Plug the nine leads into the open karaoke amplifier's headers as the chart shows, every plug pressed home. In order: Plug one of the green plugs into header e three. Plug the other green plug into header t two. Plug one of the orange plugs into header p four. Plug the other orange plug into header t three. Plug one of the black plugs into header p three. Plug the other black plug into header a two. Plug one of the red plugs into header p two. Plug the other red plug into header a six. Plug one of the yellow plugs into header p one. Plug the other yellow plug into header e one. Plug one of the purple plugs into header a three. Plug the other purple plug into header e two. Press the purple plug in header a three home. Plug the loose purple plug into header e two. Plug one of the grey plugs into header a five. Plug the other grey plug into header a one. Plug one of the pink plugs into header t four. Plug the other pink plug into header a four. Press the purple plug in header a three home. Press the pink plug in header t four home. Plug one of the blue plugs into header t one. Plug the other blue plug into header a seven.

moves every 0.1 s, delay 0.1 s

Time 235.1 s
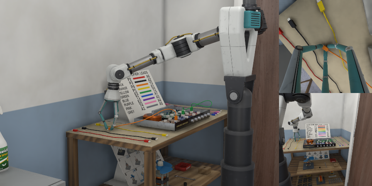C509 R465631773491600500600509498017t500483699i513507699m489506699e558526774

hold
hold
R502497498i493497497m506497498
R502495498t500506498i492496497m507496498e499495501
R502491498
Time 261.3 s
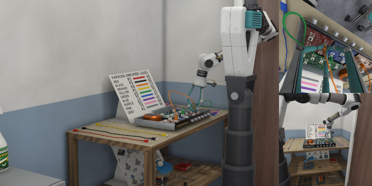C509 R582620832481598505444494418004t500488698i504505697m496505697e674506806

R501504499
R501506499m530480483
R501507499
R501508499i471480483
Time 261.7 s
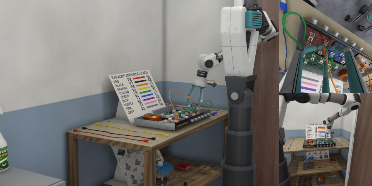C509 R582620832481598505444494418003t500488698i503505697m496505697e674506806

R501509498
R501510498t500527489
hold
R500507498
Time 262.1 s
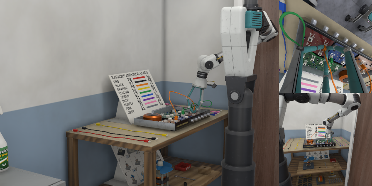C509 R582622833481598505444494418003t500488697i503505697m496505697e673507806

R501506498
hold
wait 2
R501503498t500520493i478484488m522484488
R501501498t500513496i486489493m514489493
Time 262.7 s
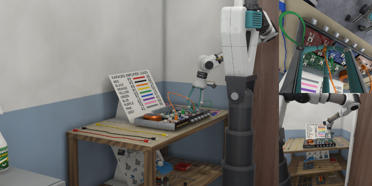C509 R582622833481598506444494418003t500488697i503505697m496505697e673507806

R501500498t500505499i495496498m505496498
Rt500500499i501500500m500501500
Rt500499500i501500500m499500500
Rt500499500i501500500m499500500
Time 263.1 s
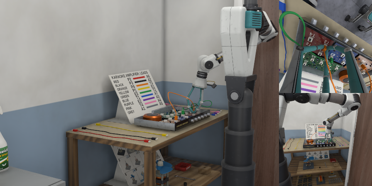C509 R582622833481598505444494418008t500487698i505507698m495507698e673507806

Rt500498500i501500500m499500500
Rt500497500i503501500m498501500
Ri503501500
Rt500499500m498500500
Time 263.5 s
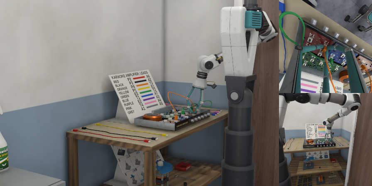C509 R582622832481598505444494418012t500484698i507508697m493508698e673507806

Rt500502500
R500497499t500501500i504501500m496502500
R500493499t500492501i512505501m488505501
R500487498t500485501i516507501m483507501
R500481498t500487501i513506501
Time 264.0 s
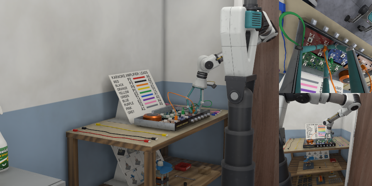C509 R582622833481598505444494418021t500482698i513510698m487510698e673507806

R500477498i508503501m493503501
R500473499m497501501
R500470498
R500467498
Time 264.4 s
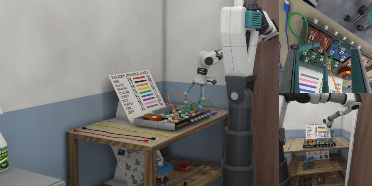C509 R582616832481598505444494418049t500469699i527515699m474515699e675505805

R500464498
R501461499
R500457499
R500453498
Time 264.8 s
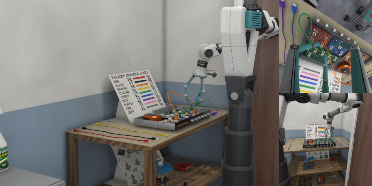C509 R582605832481598505444494418049t500469699i527515699m473515700e679502804

R500449498
R500444498
R501443499
R501457498
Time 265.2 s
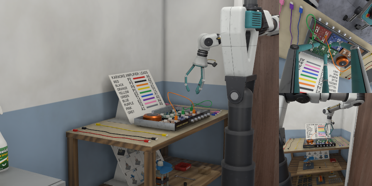C509 R582589832481598505444494418049t500469699i527515699m473515700e682499802

hold
R500491498
hold
hold
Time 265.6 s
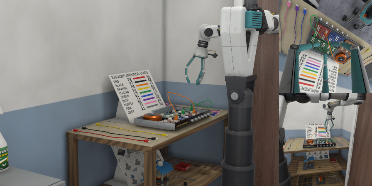C509 R582579832481598505444494418049t500469699i527515699m473515700e683498801

hold
R498481493499503500500t500505500i495497500m505497500
R494465485498506499500t500510500i491495500m510494500
R487460468497513498500t500506500i495497500m505497500
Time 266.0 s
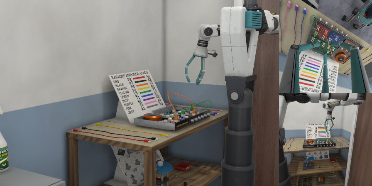C509 R582576832482598505443493418043t500472699i524514699m476514700e683497802

R481468451495520497500t500504499i494497498m506497498
R476481440494525496500t500501500i499499500m502499500
R473490436494527496500t500500501m502499500
R472497434494527496500t500504499i495497499m506497498
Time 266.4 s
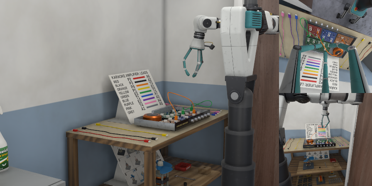C509 R576567817485599503426491433030t500478699i518511699m482510699e679498804

R471501434495527496500t500501500i499500500m501499500
R471504434495527496500t500501500i499500500m501499500e453511516
R470506434495526496500t500504499i496498499m504498499e447511515
R470508435496526496500t500499500i501500500m500501500e443511513
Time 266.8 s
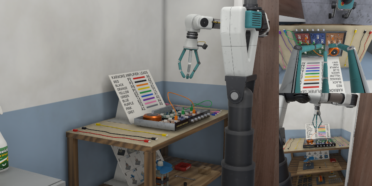C509 R566567796490600502409492459025t500480699i517510699m485508699e665502810

R470510435496525496500t500503499i496497499m504498499e441512511
R470512436497525495500t500499502i502501502m496502502
R469515437497524496500t500501500i498499500m502499500
R469518438497524496500t500499501i502502501m496502501
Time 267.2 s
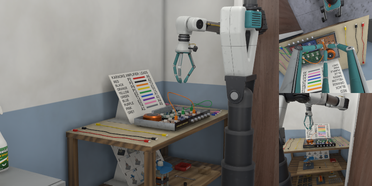C509 R556571776496600500401496486022t500482699i515508699m486508699e644506815

R468522439497523496500
R469525441498523496500
R468529442498522496500
R468532444499521496500e441526482
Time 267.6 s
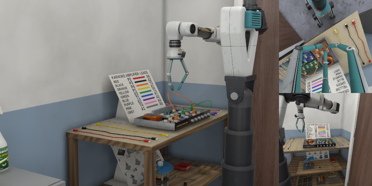C509 R546579757501600498401501512025t500481699i516510699m484509699e620513814

R468536446499520496500
R468539449499518497500
R469541451499518497500
R470544453499517497500
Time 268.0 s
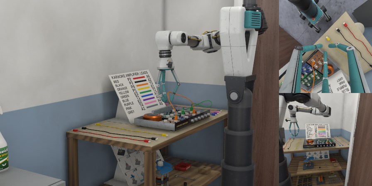C509 R535591740505600496406506534025t500481699i516510699m484509699e599522807

R470545455500516497500
R471548457500515498500
R473549459500514498500
R479548467500512499500
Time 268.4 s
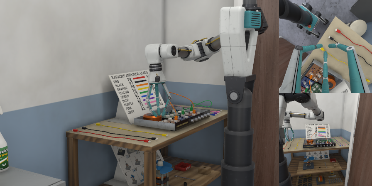C509 R525606726508600494414510550025t500481699i516510699m484509699e585533796

R485544477500508499500e488522478
R492536488500505500500
R497528494
R500516498
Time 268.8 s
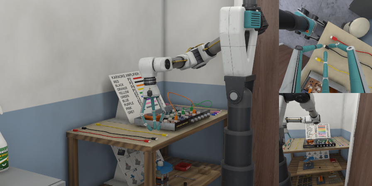C509 R520620719510599494419512558025t500481699i516510699m484509699e579541787

R501508499
hold
hold
hold
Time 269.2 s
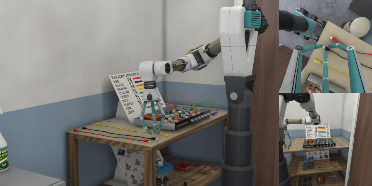C509 R520623719509599493419511558025t500481699i516510699m484509699e580543786

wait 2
R498503503500498499500
R497508507500496498500
R495511510500494498500
R496513510500494498500
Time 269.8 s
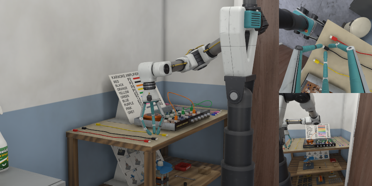C509 R520625720510599493418512556025t500481699i516510699m484509699e580543786

R497513507
R499513504500498499500
R500510501
R500507499
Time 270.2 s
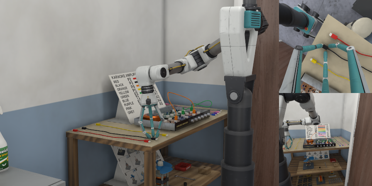C509 R519629723512599494416514552025t500481699i516510699m484509699e580544786

R500504499
hold
hold
hold
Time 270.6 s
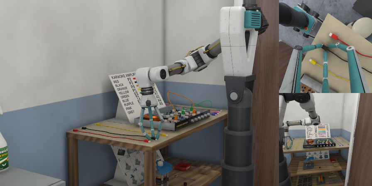C509 R519631723512599494416514552026t500480700i516510699m484509699e580545785

Rt500501500i496497500m504498500
hold
hold
Ri496498500m504498500
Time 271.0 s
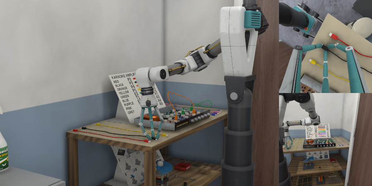C509 R519631723512599494416514552021t500479700i512507699m487508699e580545785

Ri496498500
Ri499500500m501500500
Rt500506498i495497498m505497498
hold
hold
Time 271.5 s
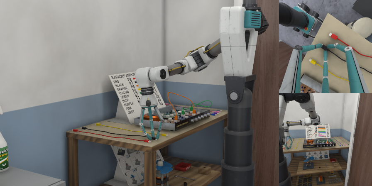C509 R519631723512599494416514552020t500480700i512506700m487507700e580545785

Rt500505499
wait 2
R500497499t500508498i491495496m509495496
R500494499t500510497i489494495m512494495
R500490499i489494495
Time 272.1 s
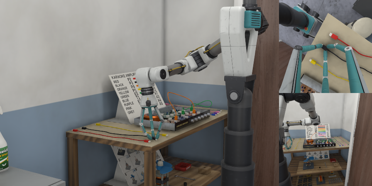C509 R519630723512599494416514552017t500482699i511505699m488506699e580545785

R500488498
R500485498i488497496
R500485499t500501500i487497496m512496496
R500488499
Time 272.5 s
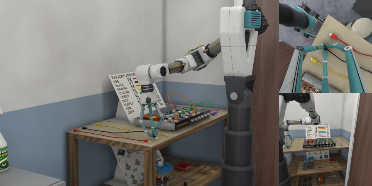C509 R519627723512599494416514552011t500489697i511503698m488504698e580543786

Ri487498496m512497496
hold
Rm513498496
hold
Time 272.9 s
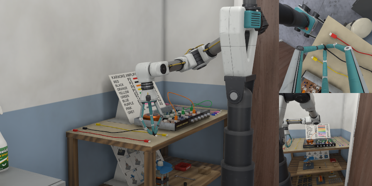C509 R519625723512599494416514552011t500488697i510503698m488504698e579542786

Ri487499496
R502494498500499500500
R504483497500497500500
R511474493499491501500i486499496
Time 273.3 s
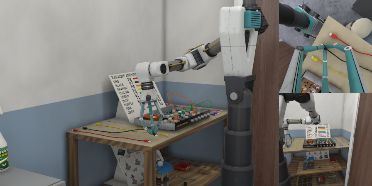C509 R519624723512599494416514552011t500489697i510503698m488504698e579542786

R522469488498483501500m514498496e503484512
R532470484497473502500
R538473482496466502500
R539478484496462502500
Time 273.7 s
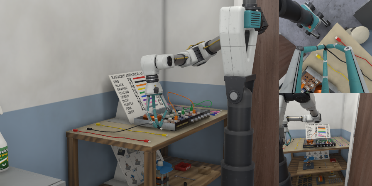C509 R526615719512599494407513534011t500489697i510504699m488505699e580538789

R536481489496460502500t500499500m514498495
R532484494496459502500
R529485499496459503500
R524487504496459503500
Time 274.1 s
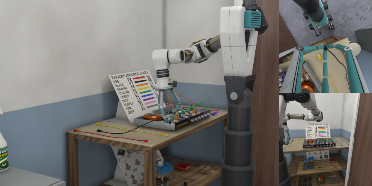C509 R537609716511599494401510489011t500488697i510504699m489505698e583534793

R520489509497459503500t500500501m513499496
R514491515498459504500e515481518
R510493521498459504500
R505494526499459504500t500499500i486499495
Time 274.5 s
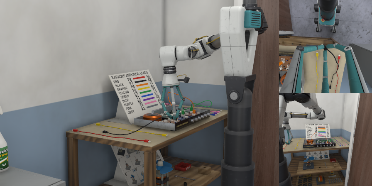C509 R543606720509600496416505446011t500488698i511504699m489505699e587530798

R502495531500459504500
R498496534501459505500
R495497537502460506500
R493499538503460506500
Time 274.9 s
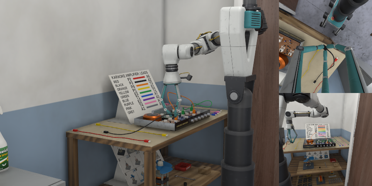C509 R544604730505600499449501414012t500487697i510504699m489505699e593524803

R491500539505460507500
R489501538507460508500e525483514
R486501538509460509500
R484503537510461509500
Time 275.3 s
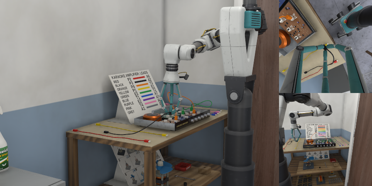C509 R540605744496600504491504400012t500487697i510504699m489505699e601518808

R482504537512462510500
R480505538514463510500m514499496
R478506538516463510500
R476507539518464509500
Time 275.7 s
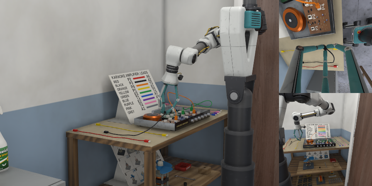C509 R533606757482598513532518407012t500487697i510504699m489506699e607515811

R473509539520465509500m514498495
R469511540521468509500e511500503
R464514541521471509500e506502501
R463518539519476509500e501505499
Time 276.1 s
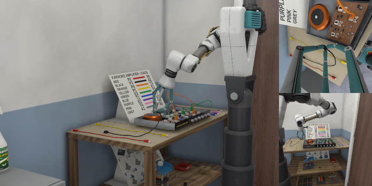C509 R523609771466591523561540432012t500487697i510504699m489506699e611514812

R465521533516482508500
R474523523511489506500
R484522513
R493517505503498502500
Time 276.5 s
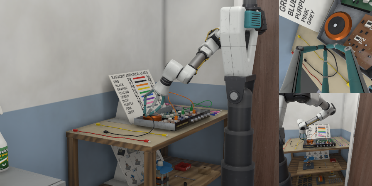C509 R512616783455584531569555453012t500487697i510504699m489506699e610517811

R498510500
hold
Rt500503499i489495496m511494496
hold
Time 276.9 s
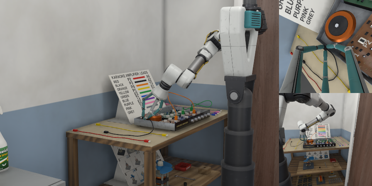C509 R511619783453583531569556454012t500487697i510504699m489506699e609519810

Ri489496496m511495496
Ri488498496m512498496
hold
hold
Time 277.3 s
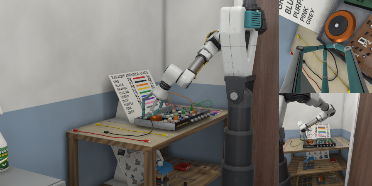C509 R511619783453583531569556454010t500489697i511503698m488504699e609520810

R501501499500499501500t500499500i490500497m510499497
R501503499501499502500t500498501i492501498m508500498
R502505499503499505500t500497501i493501498m507501498
R501505498505500509500t500497501i494501498m506501498
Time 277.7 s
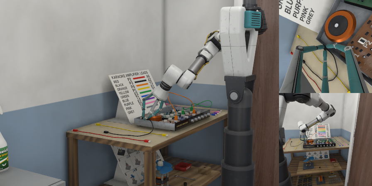C509 R511620784452582531568557455012t500488697i511504699m488505699e610520810

R502505498508500512500i495500499m505499499
R502506498509500514500m504499499
R502507498510500515500i496500499
R501507497510500515500t500499500m503500499
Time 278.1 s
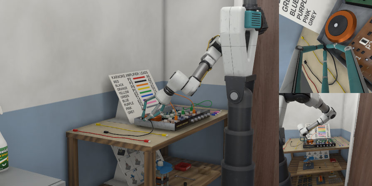C509 R511621784443573538561569460014t500485698i511504699m488505699e612526809

R502507497510500515500i497501499
R502507497509500515500i498501500
R503507497508500514500t500501500i499500500m501500500
R503506496507500512500t500501500i501500500m499500500
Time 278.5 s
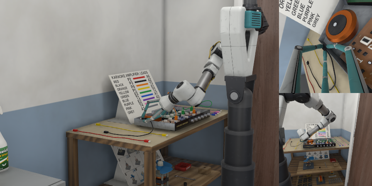C509 R510622784432558545548582468015t500483698i511505699m488505699e614535807

R503505496505500508500
R502503497503500505500
hold
R501501498
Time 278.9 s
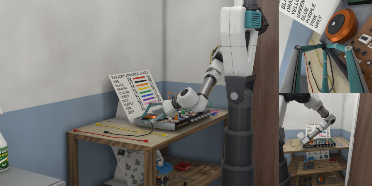C509 R511623784427549548541587473018t500480699i512504699m487505699e615540804

Rt500505499
hold
Rt500506498
Rt500507498
Rt500508498
Rt500508498
R500500498501500500500t500509497
R501501498502500502500
Rt500500501i496501501m504500501e498502499
